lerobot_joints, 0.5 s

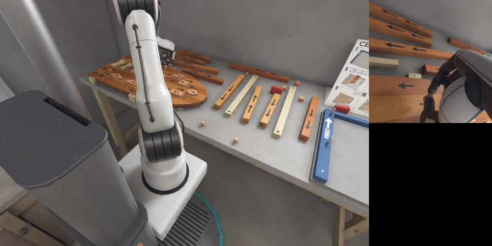R joints -49 22 92 -64 79 76, 551 370 937, 1 -1 -100, 84 -54 1, 0, tips 25 51 155, 26 81 157, 9 63 89, -14 61 80, -31 60 72. Torso joints 421. Base. Camera -196 -256 1409, 60 41 -69, 55 -83 -1
{"j1.pos": -49.4, "j2.pos": 21.8, "j3.pos": 91.6, "j4.pos": -63.6, "j5.pos": 79.3, "j6.pos": 75.9, "grip.pos": 0, "thumb_x.pos": 24.7, "thumb_y.pos": 51.1, "thumb_z.pos": 154.9, "index_x.pos": 26.3, "index_y.pos": 81.3, "index_z.pos": 157.3, "middle_x.pos": 9.1, "middle_y.pos": 63.5, "middle_z.pos": 89.4, "ring_x.pos": -14.1, "ring_y.pos": 60.7, "ring_z.pos": 79.7, "little_x.pos": -31.2, "little_y.pos": 59.8, "little_z.pos": 72.4, "t1.pos": 420.6, "forward.pos": 0.0, "left.pos": 0.0, "turn_left.pos": 0.0}

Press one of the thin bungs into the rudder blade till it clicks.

{"j1.pos": -54.7, "j2.pos": 40.2, "j3.pos": 63.3, "j4.pos": -65.3, "j5.pos": 91.3, "j6.pos": 68.1, "grip.pos": 0, "thumb_x.pos": 25.9, "thumb_y.pos": 60.6, "thumb_z.pos": 150.6, "index_x.pos": 27.7, "index_y.pos": 72.2, "index_z.pos": 152.8, "middle_x.pos": 9.1, "middle_y.pos": 63.5, "middle_z.pos": 89.3, "ring_x.pos": -14.2, "ring_y.pos": 60.9, "ring_z.pos": 79.3, "little_x.pos": -30.8, "little_y.pos": 59.8, "little_z.pos": 72.4, "t1.pos": 420.6, "forward.pos": 0.1, "left.pos": 0.0, "turn_left.pos": 0.0}
